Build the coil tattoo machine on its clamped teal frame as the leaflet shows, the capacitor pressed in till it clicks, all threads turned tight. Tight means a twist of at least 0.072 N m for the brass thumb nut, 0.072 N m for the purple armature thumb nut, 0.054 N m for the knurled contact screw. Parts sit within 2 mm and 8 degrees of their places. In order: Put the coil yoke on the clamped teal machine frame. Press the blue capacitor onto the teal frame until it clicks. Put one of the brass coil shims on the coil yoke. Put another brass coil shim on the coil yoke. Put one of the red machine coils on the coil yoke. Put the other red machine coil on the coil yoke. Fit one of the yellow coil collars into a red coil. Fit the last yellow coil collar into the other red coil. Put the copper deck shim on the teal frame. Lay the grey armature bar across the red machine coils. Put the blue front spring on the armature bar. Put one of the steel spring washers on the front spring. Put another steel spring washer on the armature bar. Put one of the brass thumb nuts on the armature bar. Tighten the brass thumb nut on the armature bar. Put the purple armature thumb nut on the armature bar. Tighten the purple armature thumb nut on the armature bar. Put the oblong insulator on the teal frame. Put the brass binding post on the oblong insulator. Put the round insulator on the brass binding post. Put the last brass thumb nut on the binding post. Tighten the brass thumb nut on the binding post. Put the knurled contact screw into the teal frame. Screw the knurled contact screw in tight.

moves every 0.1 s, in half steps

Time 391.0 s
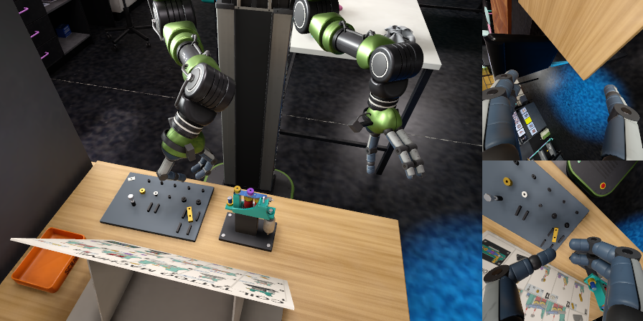C545 R469637373501600500587499550017t500483628i512517630m488517630e455582463 L584628372521572434479569569126t500575645i512426647m488426647e550583479

R451522529t500503499i500497499m500498499
R451522529499500503500t500508496i500493497m500494497
R449522528t500501500i500499500m500499500
R449522528499502503500t500504498i500496499m500496499
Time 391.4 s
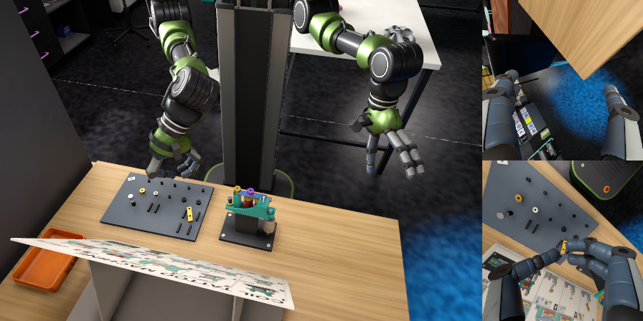C545 R460641377500600500587500549008t500488626i512512628m488513628e452583469 L584628372521572434479569569126t500575645i512426647m488426647e550583479

R449522528t500495504i500503503m500503503
R450522530i500503502m500502502
R450522530499502503500
R451522529
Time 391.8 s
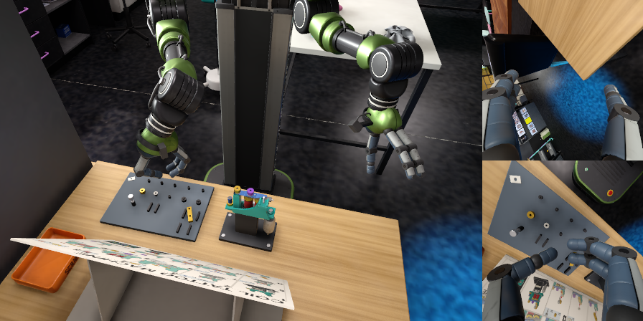C545 R452645382499600500588501548014t500484629i512515631m488515631e449584475 L584628372521572434479569569126t500575645i512426647m488426647e550583479

R451522529
R451522529498502501500
R449522528
R450522530499502503500
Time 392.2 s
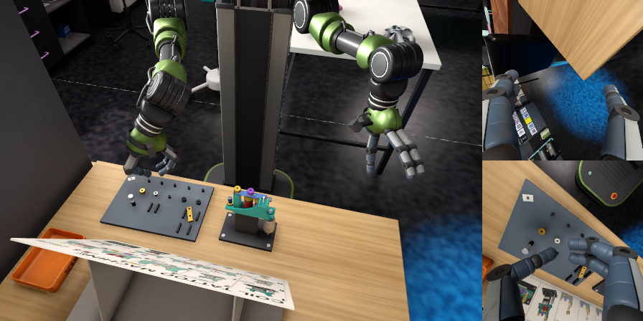C545 R443649386499600499588501547015t500483630i512516631m488515631e448584480 L584628372521572434479569569126t500575645i512426647m488426647e550583479

R451522527
R451522529
R451522527499502503500
R450522530
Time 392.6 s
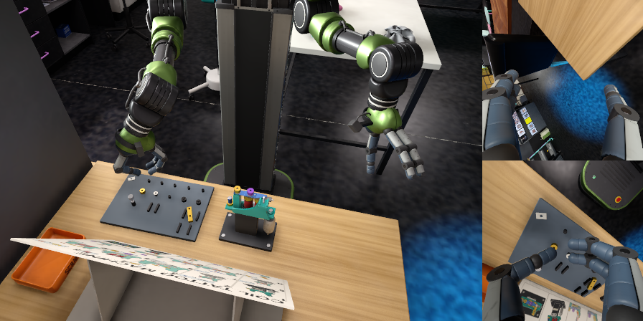C545 R435653390498600499588502547015t500483630i512516631m488515631e447584485 L584628372521572434479569569126t500575645i512426647m488426647e550583479

R450522530
R450522530497500503500
R455526527
R462530522
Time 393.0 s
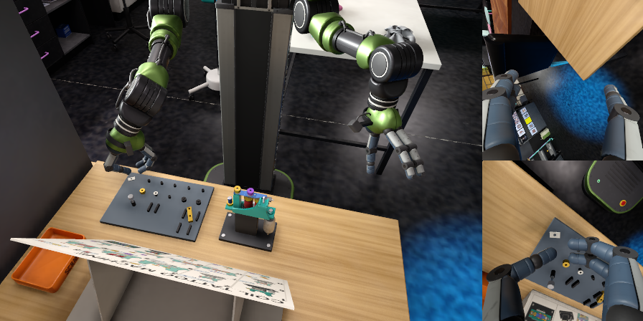C545 R427657395497600498588504546015t500483630i512516631m488515631e447584489 L584628372521572434479569569126t500575645i512426647m488426647e550583479

R474526515498502501500
hold
R495506504
hold
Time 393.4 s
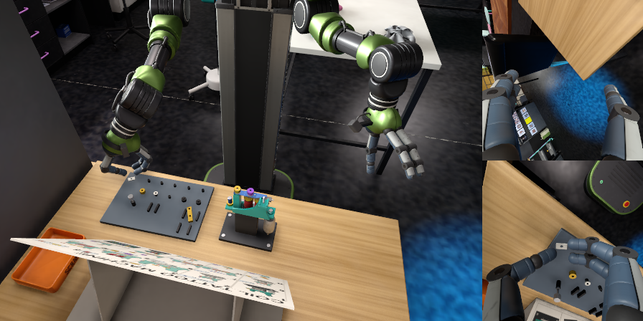C545 R423660397496600497589504546015t500483630i512516631m488515631e448584490 L584628372521572434479569569126t500575645i512426647m488426647e550583479

hold
hold
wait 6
R501512502
R500522500503498501500
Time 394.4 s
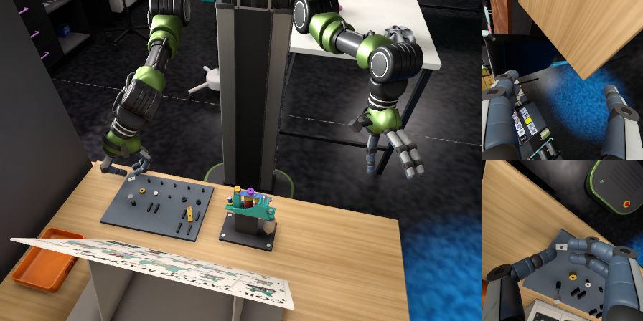C545 R423661397496600497589505546015t500483630i512516631m488515631e448584490 L584628372521572434479569569126t500575645i512426647m488426647e550583479

R500526500
R500518500
R500510500
hold
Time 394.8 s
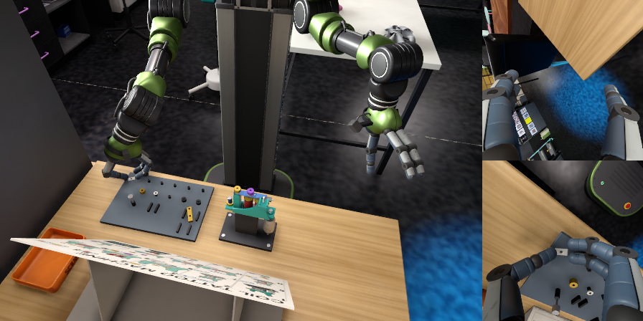C545 R423664396496600499588504546015t500483630i512516631m488515631e448584488 L584628372521572434479569569126t500575645i512426647m488426647e550583479

hold
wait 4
R501502502497502499500
R499504503t500504500i500496500m500496500
Rt500502499i500499499m500499499
